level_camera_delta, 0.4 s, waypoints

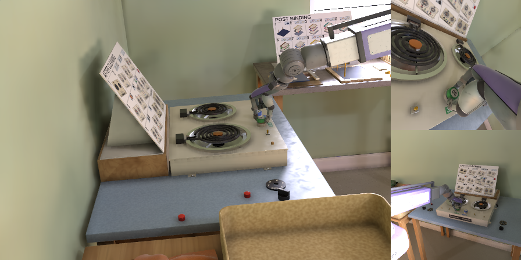R 179 575 1418, 1 100 -1, -74 1 67, 7, tips 15 27 122, 15 66 123, 7 32 72, -8 28 65, -17 31 56. Base. Camera 662, -3 39 92, 100 8 0

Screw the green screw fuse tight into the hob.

R500500500502616499493t502514496i502485497m500500499r500501497l501500501 B500500500
